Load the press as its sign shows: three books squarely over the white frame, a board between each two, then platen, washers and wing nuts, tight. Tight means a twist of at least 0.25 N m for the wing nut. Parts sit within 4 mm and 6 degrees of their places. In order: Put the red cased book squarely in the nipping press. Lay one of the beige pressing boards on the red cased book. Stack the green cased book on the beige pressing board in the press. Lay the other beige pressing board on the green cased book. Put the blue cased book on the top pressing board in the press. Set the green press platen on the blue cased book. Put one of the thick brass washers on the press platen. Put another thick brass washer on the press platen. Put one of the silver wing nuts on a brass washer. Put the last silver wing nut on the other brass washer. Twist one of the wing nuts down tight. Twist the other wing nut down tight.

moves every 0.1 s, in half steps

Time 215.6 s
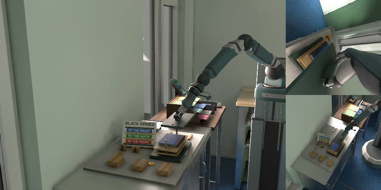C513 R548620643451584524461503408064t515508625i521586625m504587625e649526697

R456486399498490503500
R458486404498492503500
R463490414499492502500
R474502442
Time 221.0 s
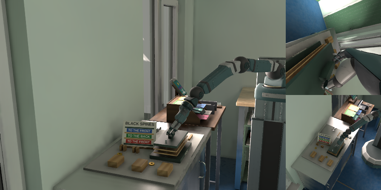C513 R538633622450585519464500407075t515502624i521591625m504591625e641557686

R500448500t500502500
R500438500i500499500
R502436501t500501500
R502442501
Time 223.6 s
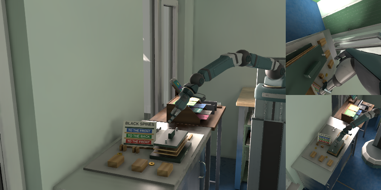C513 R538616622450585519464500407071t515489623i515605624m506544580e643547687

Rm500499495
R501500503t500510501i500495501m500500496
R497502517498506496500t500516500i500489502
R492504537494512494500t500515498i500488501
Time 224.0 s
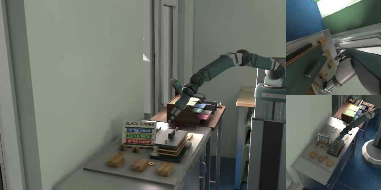C513 R538616623451585520463500407060t515497624i515600625m506544575e643547688

R484506561492520490500t500512493i500487495
R481506577489526487500t501512485i500489491
R477506589488532486500t501510485i501487482
R476508593485534486500t501511489i501489487
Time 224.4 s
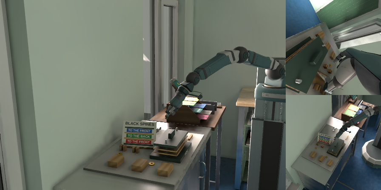C513 R535618637462590521447497415035t516513612i516583616m506544575e641543694

R475508595485534486500t500505495i501490491
R477508596487534487500t499502499i499500502
R477508596487534487500t501510497i501492497m500500497
R477508596487534487500t501504499i501496498m500500499
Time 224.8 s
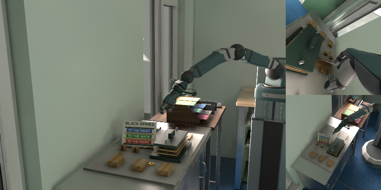C513 R531620656476595519428495431025t516519607i516575610m506544574e638540702

R477508596487534487500t501511497i502487494m500500497
R477508596486534489500t500497501i500498500m500500501
R477508596486534489500t500504499i501494499m500500499
R477508596486536489500t500495501i499506502m500500502
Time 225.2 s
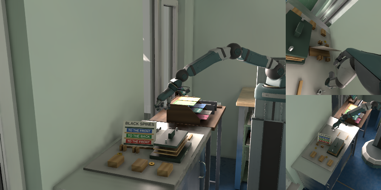C513 R527622675488598513413496451016t517525606i517567606m506544573e635539710

R478510594485534491500
R478510594486534492500t500496501
R478508590486532492500
R481506582488530493500
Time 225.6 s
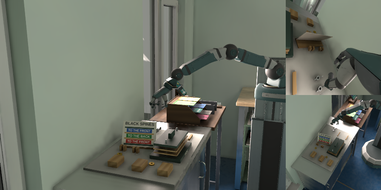C513 R522624694497600505403498475021t517522606i517572607m506544574e633541718

R488506563491522495500
R492504544493516496500
R495500523
R497500510
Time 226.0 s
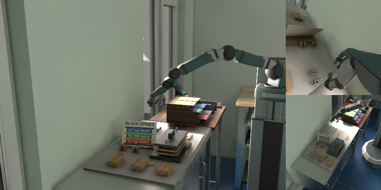C513 R520624703500600500401500487021t517522606i517572607m506544574e631543722

hold
R500500500500500500500
hold
hold
B502500500
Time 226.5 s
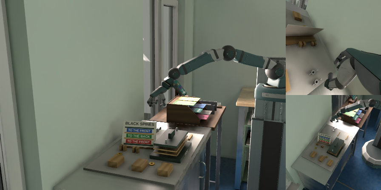C513 R520625703500600500401500487021t517522606i517572607m506544574e631543722

B508500500
R500500500 B517500501
B526500501
B535500502
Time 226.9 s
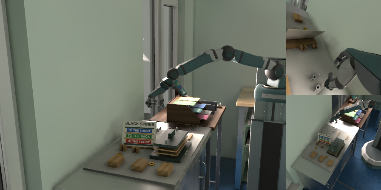C513 R517624696500600500401500487021t517522606i517572607m506544574e629543716

B543500502
B550500502
B557500502
B563500503
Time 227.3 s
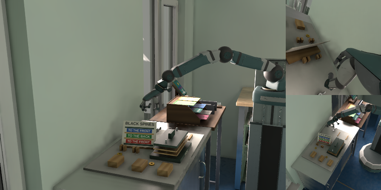C513 R508624676500600500401500487021t517522606i517572607m506544574e620543698

B568500503
B570500503
B573500503
B574500503
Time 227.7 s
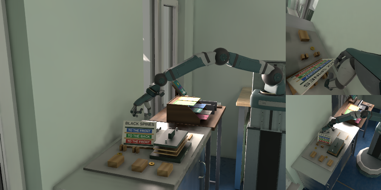C513 R496624648500600500401500486021t517522606i517572607m506544574e608543672

B574500503
B573500503
B571501503
B567501503
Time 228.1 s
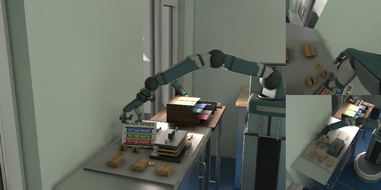C513 R483625619500600500401500485021t517522606i517572607m506544574e595543644

B562500502
B557500500
B550500501
B543500502
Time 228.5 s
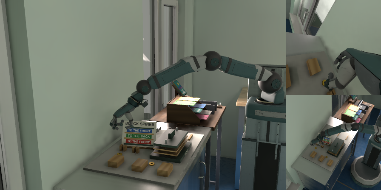C513 R474625598500600500401500484021t517522606i517572607m506544574e585543621

B535500501
B527500501
B518500501
hold
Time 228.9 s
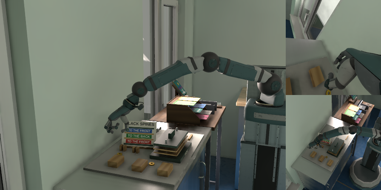C513 R470625588500600500401500484021t517522606i517572607m506544574e580543610

hold
hold
hold
hold
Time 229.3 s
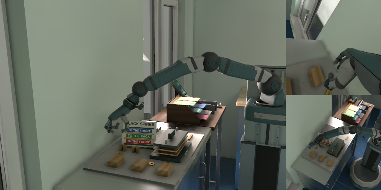C513 R470625588500600500401500484021t517522606i517572607m506544574e580543610

hold
hold
hold
hold
